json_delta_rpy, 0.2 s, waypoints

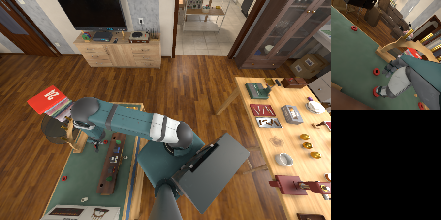R 470 400 850, -3 -1 -100, 74 67 -3, 39, tips 15 20 124, 23 74 125, 7 74 125. Base. Camera -8 132 1711, 38 -31 -87, -63 -77 0

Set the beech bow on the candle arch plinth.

{"arm": {"position": {"x": 17.6, "y": 27.7, "z": -15.2}, "rotation": {"roll": 0.8, "pitch": -1.3, "yaw": 1.5}, "thumb": {"thumb_x": 0.2, "thumb_y": -0.2, "thumb_z": 0.0}, "index": {"index_x": 0.0, "index_y": 0.1, "index_z": 0.0}, "middle": {"middle_x": 0.0, "middle_y": 0.1, "middle_z": 0.0}}, "base": {"forward": 0.1, "left": 0.0, "turn_left": 0.0}}
